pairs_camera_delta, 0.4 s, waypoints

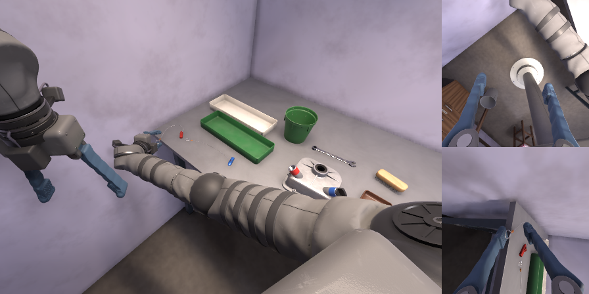R -274 -36 899, 7 -28 96, 3 -96 -29, 37. L -262 83 401, 0 71 70, 100 -5 5, 124. Camera 630, 0 -71 -70

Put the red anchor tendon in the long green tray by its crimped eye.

R: position x=+0 y=+0 z=-1 rotation rx=+0.1 ry=+0.0 rz=+0.0 grip=-37 | L: position x=+0 y=+0 z=+0
